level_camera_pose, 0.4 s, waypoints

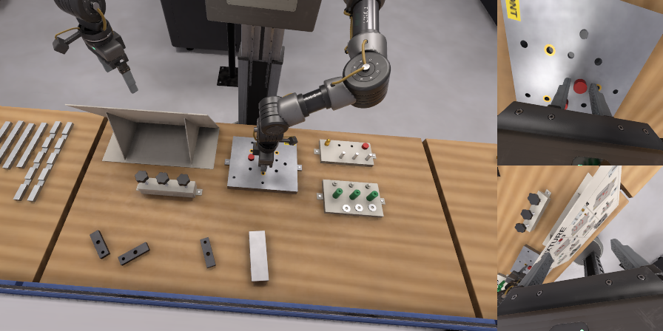R -344 524 563, 0 100 0, -74 0 67, 110. L 82 817 457, 0 100 0, -7 0 -100, 36. Base. Camera 857, 3 88 48, 100 -3 0
R414631391500600500426500567110 L521704364500600500493500400036 B500500500

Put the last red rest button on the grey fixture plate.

L521702364500600500493500400040
